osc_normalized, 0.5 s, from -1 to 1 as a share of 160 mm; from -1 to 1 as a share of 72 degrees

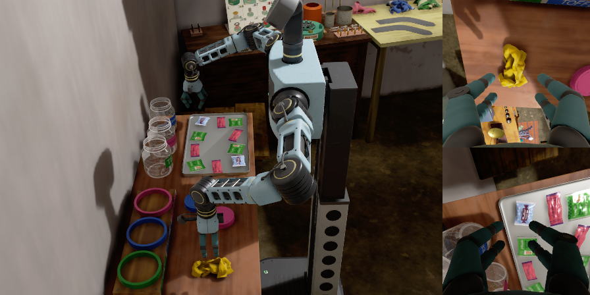R 443 -485 117, -1 -9 -100, -98 20 -1, 39, tips 19 -28 131, 19 28 131, -19 28 131, -19 -28 131. L 334 382 116, 0 0 -100, 6 -100 0, 66, tips 19 41 131, 19 -41 131, -19 -41 131, -19 41 131. Base. Camera 204 1458 1272, 6 -81 -59, -100 -3 -6

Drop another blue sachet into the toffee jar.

[-0.078, -0.021, -0.106, 0.035, -0.005, -0.035, 0.30, 0.000, 0.000, 0.000, 0.000, 0.000, 0.000, 0.000, 0.000, 0.000, 0.000, 0.000, 0.000, -0.001, -0.002, 0.001, 0.000, 0.000, 0.000, -0.20, 0.000, 0.000, 0.000, 0.000, 0.000, 0.000, 0.000, 0.000, 0.000, 0.000, 0.000, 0.000, 0.000, 0.000, 0.000]
